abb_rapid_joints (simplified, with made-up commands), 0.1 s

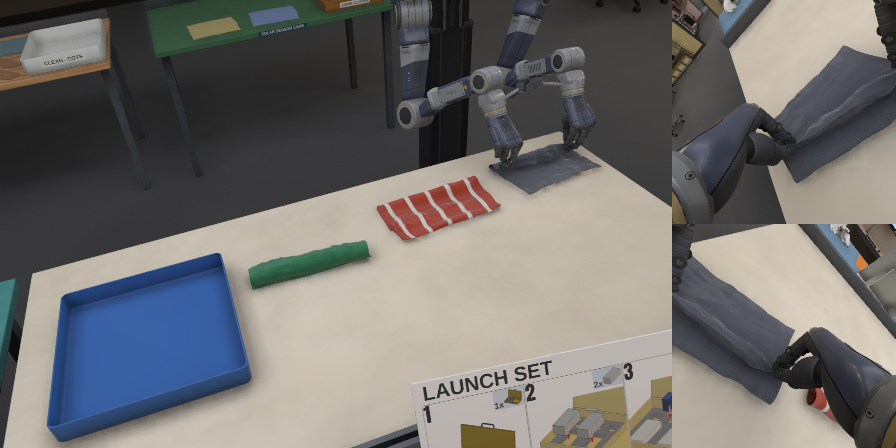R joints 14 21 -34 104 4 -91 17, 478 -104 45, -10 0 -99, 99 11 -10, 0, tips 14 40 125, 24 50 126, 7 52 126, -10 43 56, -22 41 51. L joints -60 27 56 105 -19 -87 -8, 475 101 45, -10 -1 -99, -99 7 10, 0, tips 16 -39 126, 25 -50 126, 7 -52 126, -10 -43 56, -22 -42 51. Torso joints 539. Base. Camera 1662 -906 916, -77 19 -60, 31 95 -10
T_ROB_R: MoveAbsJ [13.5,20.8,-34.1,104.2,3.8,-91.1,17.2], v10, fine, tool0;
T_ROB_R: g_MoveTo 0.0;
T_ROB_R: Set_thumb [14.4,40.4,125.3];
T_ROB_R: Set_index [24.4,49.5,125.5];
T_ROB_R: Set_middle [7.0,52.0,125.6];
T_ROB_R: Set_ring [-10.0,43.1,55.9];
T_ROB_R: Set_little [-21.6,41.5,50.7];
T_ROB_L: MoveAbsJ [-60.0,26.5,56.0,104.9,-19.3,-87.2,-7.7], v10, fine, tool0;
T_ROB_L: g_MoveTo 0.0;
T_ROB_L: Set_thumb [15.6,-38.8,125.6];
T_ROB_L: Set_index [25.1,-50.3,125.7];
T_ROB_L: Set_middle [7.1,-52.0,126.0];
T_ROB_L: Set_ring [-10.4,-42.6,56.0];
T_ROB_L: Set_little [-21.9,-41.7,51.0];
Set_torso [538.9];
Set_base [0.0,0.0,0.0];

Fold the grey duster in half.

T_ROB_R: MoveAbsJ [13.8,20.3,-34.3,104.1,3.4,-88.8,16.1], v20, fine, tool0;
T_ROB_R: Set_thumb [16.2,58.8,119.2];
T_ROB_R: Set_index [21.4,40.8,122.6];
T_ROB_R: Set_middle [5.8,44.1,122.2];
T_ROB_R: Set_ring [-10.1,43.4,55.7];
T_ROB_R: Set_little [-21.2,41.5,50.7];
T_ROB_L: MoveAbsJ [-61.1,25.1,56.3,105.6,-19.4,-85.2,-6.1], v60, fine, tool0;
T_ROB_L: Set_thumb [16.4,-58.2,118.8];
T_ROB_L: Set_index [21.7,-41.3,122.4];
T_ROB_L: Set_middle [5.7,-43.2,121.3];
T_ROB_L: Set_ring [-10.6,-42.9,55.8];
T_ROB_L: Set_little [-21.4,-41.7,50.9];
